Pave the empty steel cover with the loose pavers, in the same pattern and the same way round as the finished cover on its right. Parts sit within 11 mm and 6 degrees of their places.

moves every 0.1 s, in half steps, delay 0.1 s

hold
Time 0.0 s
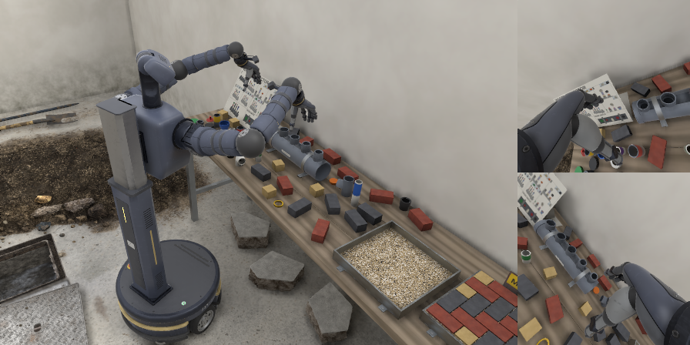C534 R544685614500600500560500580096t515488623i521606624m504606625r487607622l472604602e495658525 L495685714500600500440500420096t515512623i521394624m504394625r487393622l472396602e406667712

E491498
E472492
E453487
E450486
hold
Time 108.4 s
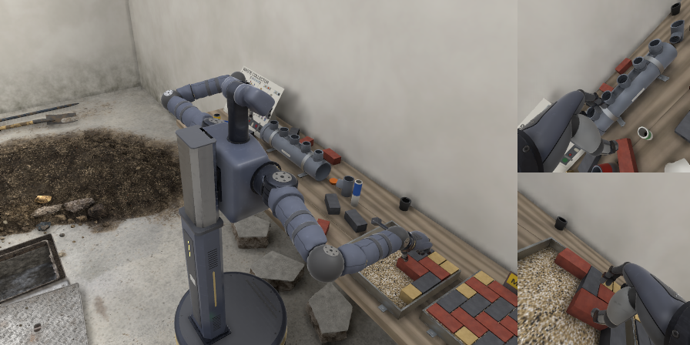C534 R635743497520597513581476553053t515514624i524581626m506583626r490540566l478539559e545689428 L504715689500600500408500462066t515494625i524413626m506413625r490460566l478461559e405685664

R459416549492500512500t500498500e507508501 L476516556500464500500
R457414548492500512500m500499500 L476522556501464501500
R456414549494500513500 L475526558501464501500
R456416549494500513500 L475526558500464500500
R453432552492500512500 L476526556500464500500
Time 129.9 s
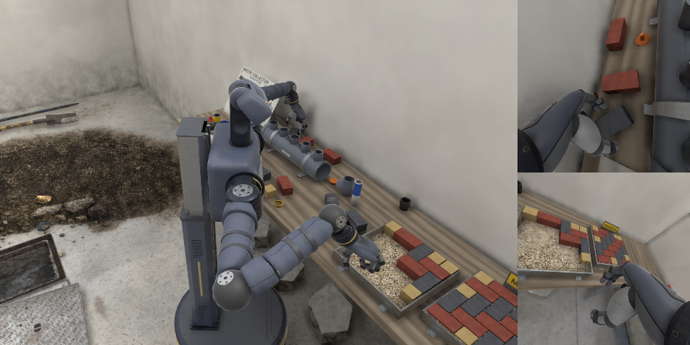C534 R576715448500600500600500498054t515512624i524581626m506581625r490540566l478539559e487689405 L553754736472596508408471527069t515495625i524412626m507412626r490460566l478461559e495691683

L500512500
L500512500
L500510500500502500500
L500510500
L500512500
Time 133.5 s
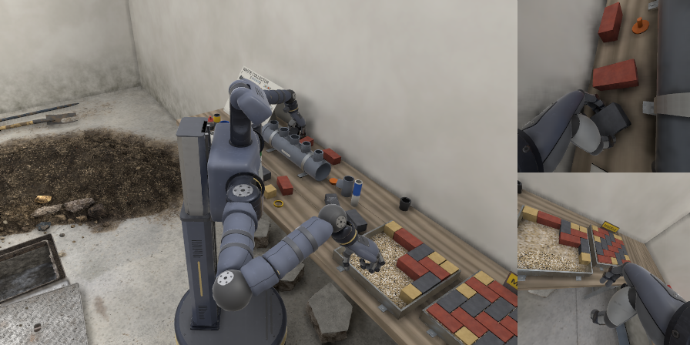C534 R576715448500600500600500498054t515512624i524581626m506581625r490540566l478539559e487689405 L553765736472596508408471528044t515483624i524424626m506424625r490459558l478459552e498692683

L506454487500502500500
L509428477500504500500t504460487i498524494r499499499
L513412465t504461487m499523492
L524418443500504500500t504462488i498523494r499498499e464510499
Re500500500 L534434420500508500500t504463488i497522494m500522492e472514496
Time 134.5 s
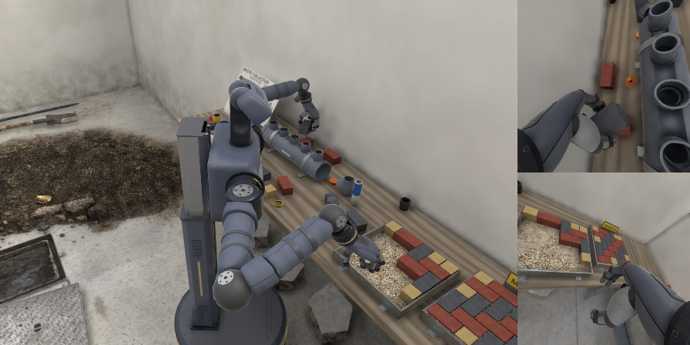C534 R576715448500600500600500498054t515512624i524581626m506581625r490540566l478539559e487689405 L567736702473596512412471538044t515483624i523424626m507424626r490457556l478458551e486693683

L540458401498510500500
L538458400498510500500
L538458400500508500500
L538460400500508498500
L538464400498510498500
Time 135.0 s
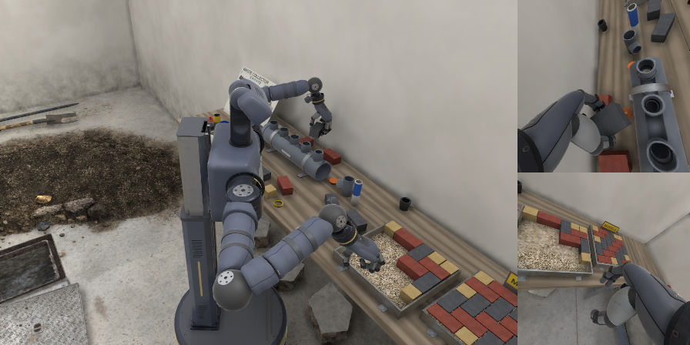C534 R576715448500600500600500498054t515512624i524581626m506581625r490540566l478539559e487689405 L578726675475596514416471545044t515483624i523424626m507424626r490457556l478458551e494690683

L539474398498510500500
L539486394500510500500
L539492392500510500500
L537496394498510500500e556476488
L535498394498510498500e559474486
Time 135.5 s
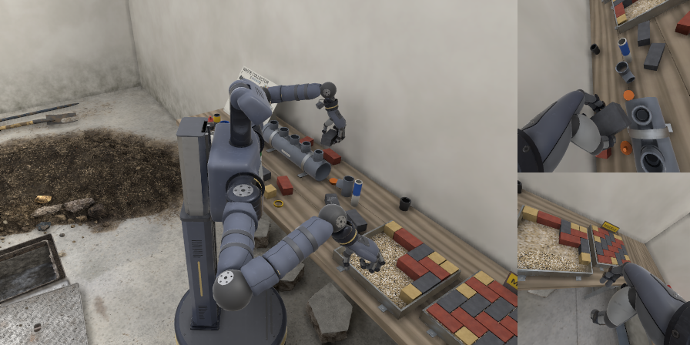C534 R576715448500600500600500498054t515512624i524581626m506581625r490540566l478539559e487689405 L588723647476596516420471553044t515483624i523424626m507424626r490457556l478458551e509685681

L535500394500510498500e565474481
L535504394500508500500e572480476
L535504394498508500500e573478470
L535504394498510498500
L535502394500510498500
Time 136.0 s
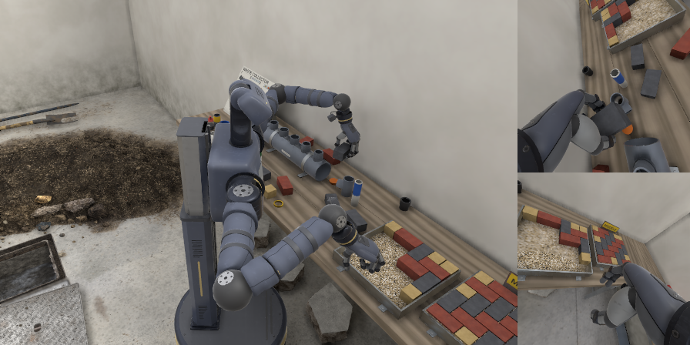C534 R576715448500600500600500498054t515512624i524581626m506581625r490540566l478539559e487689405 L598724619478596517425472560044t515483624i523424626m507424626r490457556l478458551e528679674

L534502392500510498500
L532502391498510498500e574484448
L531502393498510500500e573480440
L531504393498510500500e572484433
L531506393500510498500e569492429
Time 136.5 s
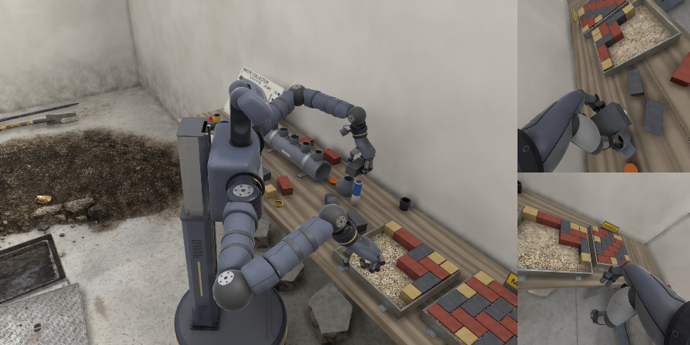C534 R576715448500600500600500498054t515512624i524581626m506581625r490540566l478539559e487689405 L607726589480596519431473567044t515483624i523424626m507424626r490457556l478458551e549674658

L531508393500510498500e566494422
L529516395498508498500e560500422
L527526397498508498500e554508421
L526534399498510498500e550514416
L526536399500510500500e545518413
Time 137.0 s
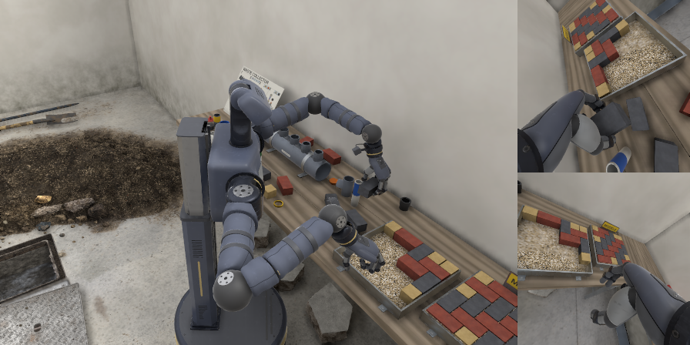C534 R576715448500600500600500498054t515512624i524581626m506581625r490540566l478539559e487689405 L615732561483596520437473573044t515483624i523424626m507424626r490457556l478458551e565676636

L526536399500510498500e541520407
L526536399498508498500e536522402
L526534399498508498500e528526401
L526534401500510498500e521528396
L523534408500508498500e512530403
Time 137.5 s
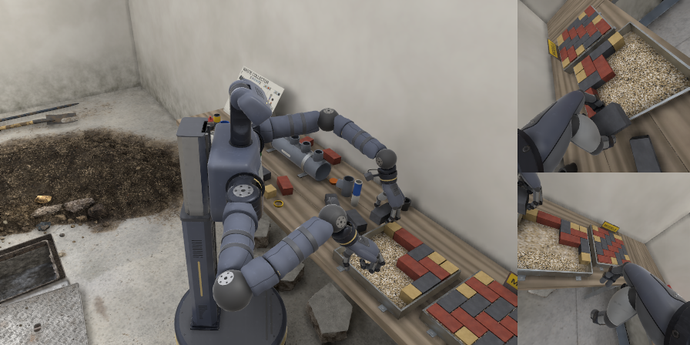C534 R576715448500600500600500498054t515512624i524581626m506581625r490540566l478539559e487689405 L623742533485596522444473578044t515483624i523424626m507424626r490457556l478458551e574682609

L521532420498506498500e507530410
L517526440498506498500e500522431
L512520459
L506510483
L501502496
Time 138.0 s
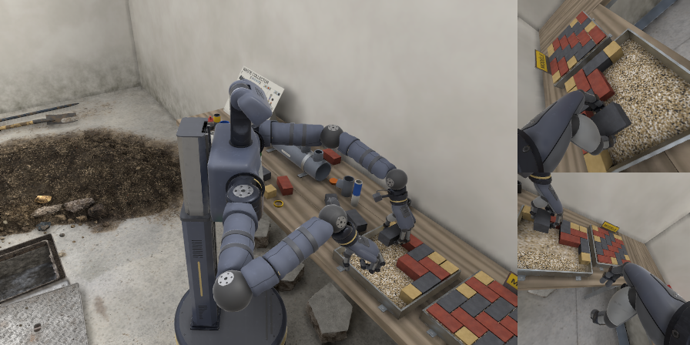C534 R576715448500600500600500498054t515512624i524581626m506581625r490540566l478539559e487689405 L626750519486597522447474581044t515483624i523424626m507424626r490457556l478458551e575688592

hold
hold
hold
L500496500500502500500
L500504502
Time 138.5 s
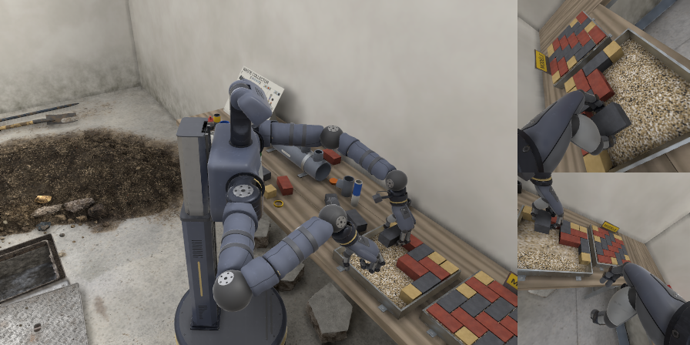C534 R576715448500600500600500498054t515512624i524581626m506581625r490540566l478539559e487689405 L627750519486597522447474581044t515483624i523424626m507424626r490457556l478458551e575689592

L500518502498502500500
L501532504
L504542503
L502542502500500498500
L500534500
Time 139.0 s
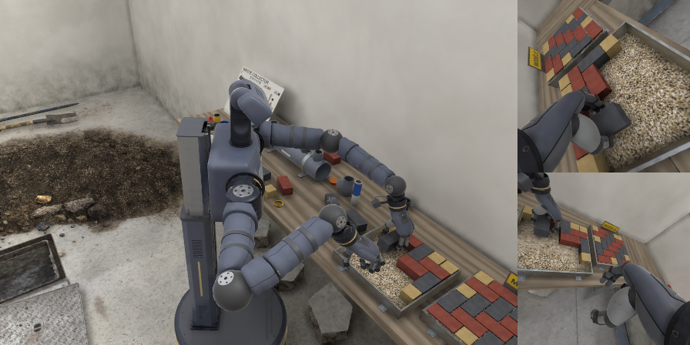C534 R576715448500600500600500498054t515512624i524581626m506581625r490540566l478539559e487689405 L627759519487597521448475582044t515483624i523424626m507424626r490457556l478458551e574694592

L500522502t501481496i500511498m499512497e498530502
L500512502t499500500i500501500m500501500
L500504502t500501500i500498500m500499500
Lt500502500i499497500m500497500e500510498
L500498500494500497500t500502500i500496500m500496500
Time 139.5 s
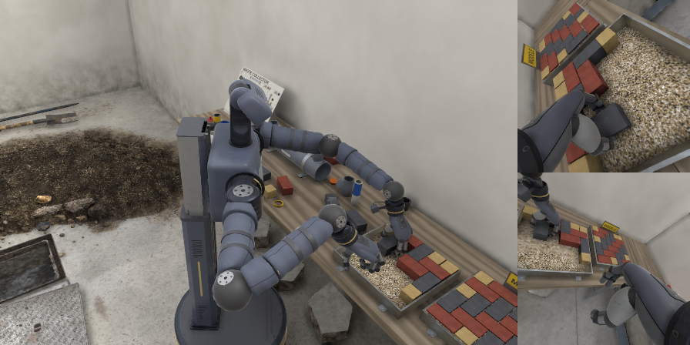C534 R576715448500600500600500498054t515512624i524581626m506581625r490540566l478539559e487689405 L627762520487597521448475582050t515487624i524422626m507422626r490457556l478458551e574699592

L500494502481500489500t500507500i500493500m500493500r500501502l500501501
L499490506472500482500t500505500i500495500m500496500l500500503
L499486510470498482500t500502500i500499500r500502506l500501503
L499486508470498482500t500498500i500501500r500501504l501503504
L499488506470500482500l501502504
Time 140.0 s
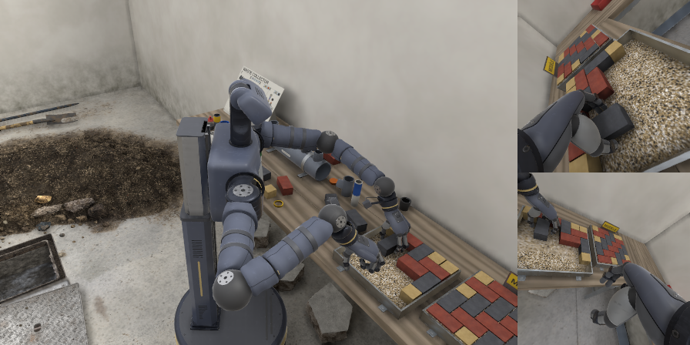C534 R576715448500600500600500498054t515512624i524581626m506581625r490540566l478539559e487689405 L628760520502600498445502584060t515491624i523417626m507417626r490459561l478460555e573703609

L499490506470500482500r500500502l501501503
L501490506468500481500r500500502
L506492499476500484500t500499500r500500502l501500502
L515496482489500492500r500500502
L521498467r500500502
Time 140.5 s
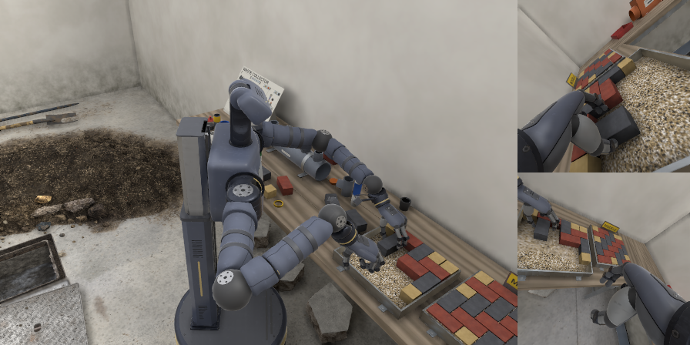C534 R576714449500600500600500498054t515512624i524581626m506581625r490540566l478539559e487689405 L630757519515596477448528581061t515492624i523417626m507417626r490459564l479461559e571709618

L524500459t500496500r500500502l500500501
L523500463t500496500m499501499
L518500472t500495500
L513500482
hold
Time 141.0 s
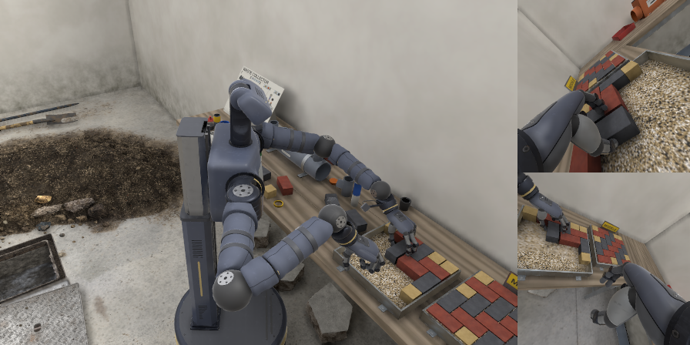C534 R576715448500600500600500498054t515512624i524581626m506581625r490540566l478539559e487689405 L635757510515596477448528581059t515491624i523417626m506418625r490459566l479461560e572709608

Lt500495500
hold
Lt500495500
L500488502t500501500i500496499m500495500e504486503
L497466504i500496500
L494448517t500502500
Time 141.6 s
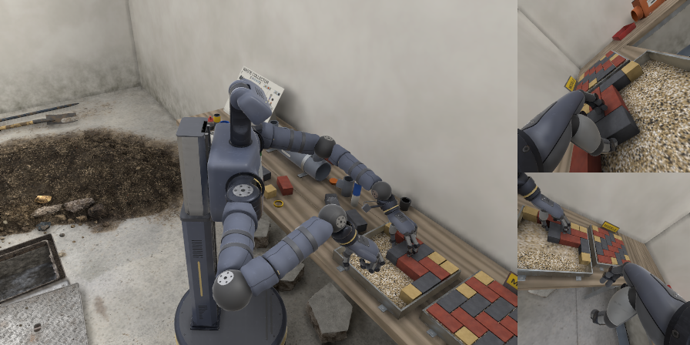C534 R576715448500600500600500498054t515512624i524581626m506581625r490540566l478539559e487689405 L635756510515596477448528581060t515490624i524415625m506415625r490459566l479461560e573706608

L488446541t500503500
L485444563502498502500
L481440576504498503500t500502500
L479434580504498503500e483460578
L479432580e479458576
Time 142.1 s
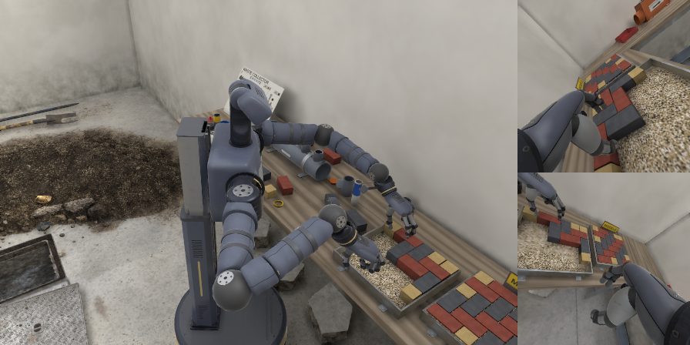C534 R576715448500600500600500498054t515512624i524581626m506581625r490540566l478539559e487689405 L631740524515596478447526580065t515493624i524413626m506413625r490459566l479461560e571698626

L478438584504498503500e473462575
L477448590503498505500e467474574
L474466595503498505500e461484575
L474486599504498503500e455492576
L471496603504498503500e449496576
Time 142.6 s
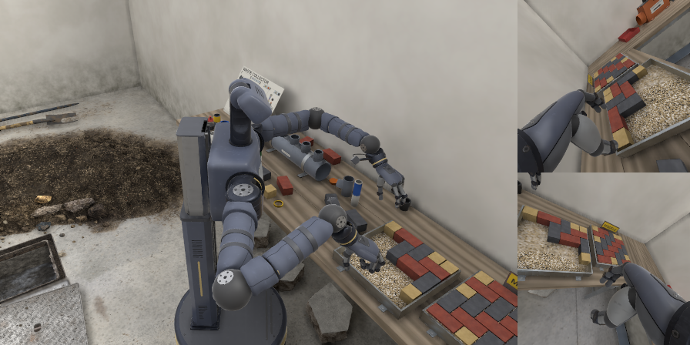C534 R576715448500600500600500498054t515512624i524581626m506581625r490540566l478539559e487688405 L625727548514597481444523580065t515493624i524413626m506413625r490459566l479461560e561692646

L471498603503498505500e443498573
L471500603503498505500e440500568
L471502603504498503500e436502564
L471500603504498503500e435502557
L470500601503498505500e432498555
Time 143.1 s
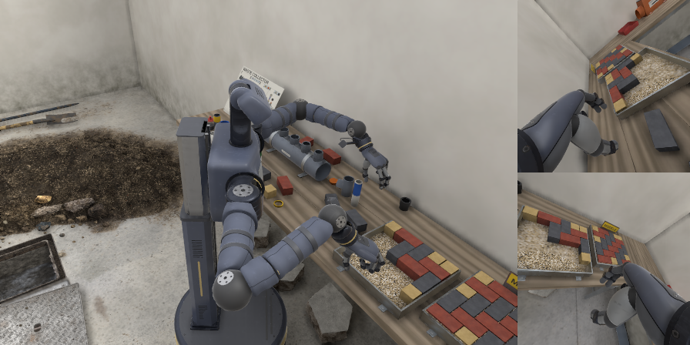C534 R576715448500600500600500498054t515512624i524581626m506581625r490540566l478539559e487689405 L617727577512598485442520579065t515493624i524413626m506413625r490459566l479461560e544692665

L470500601503498505500
L470500601504498503500
L467500602504498503500
L467500602503498505500
L468500600503498505500
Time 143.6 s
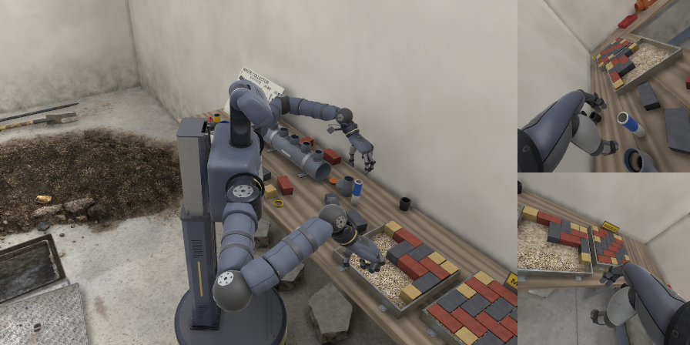C534 R576715448500600500600500498054t515512624i524581626m506581625r490540566l478539559e487689405 L608727604510599488440516578065t515493624i524413626m506413625r490459566l479461560e524692676

L468500600504496503500
L465500602504496503500
L463500602504498503500
L464500600504498503500
L466500600503498505500
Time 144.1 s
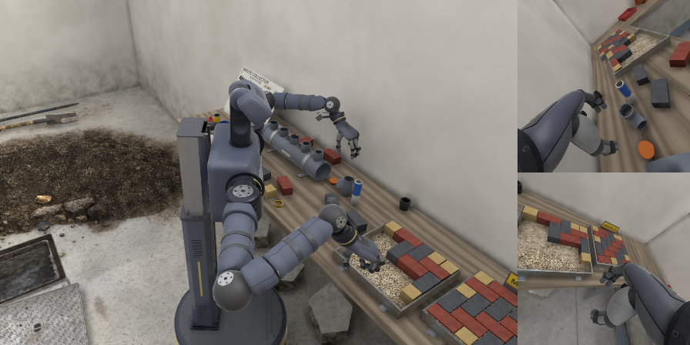C534 R576715448500600500600500498054t515512624i524581626m506581625r490540566l478539559e487689405 L599727632508599491438513577065t515493624i524413626m506413625r490459566l479461560e506691682

L464500600503498505500
L464500600504498503500
L462500598504498503500
L462500598503496505500
L462502600503496505500
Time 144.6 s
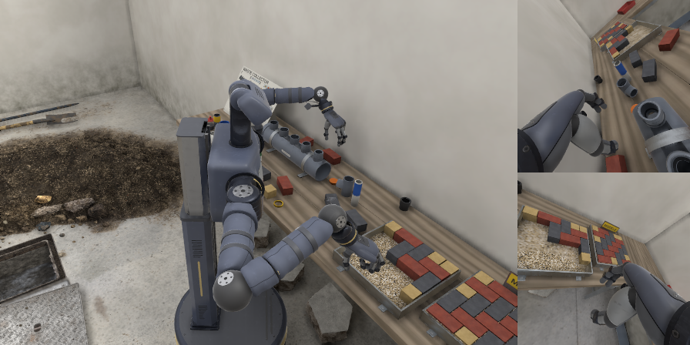C534 R576715448500600500600500498054t515512624i524581626m506581625r490540566l478539559e487689405 L589727659506600494436509576065t515493624i524413626m506413625r490459566l479461560e494689683

L462502600504498503500
L462512596504498503500
L463530592504498503500
L466548586504498503500
L466558582503498505500
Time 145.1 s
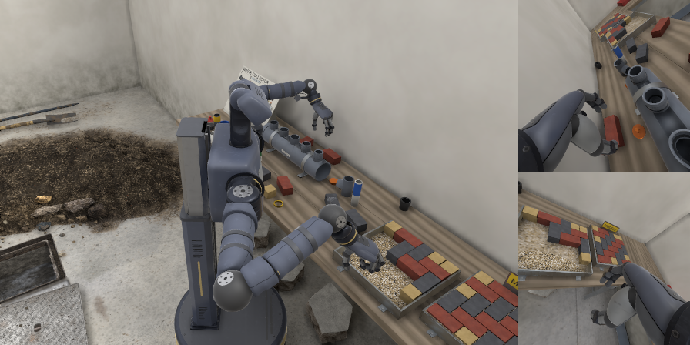C534 R576715448500600500600500498054t515512624i524581626m506581625r490540566l478539559e487689405 L578731685504600496434505575065t515493624i524413626m506413625r490459566l479461560e489688683

L466562580504498503500
L469566578504498503500
L469562574504498503500
L472558567504498503500
L478550553
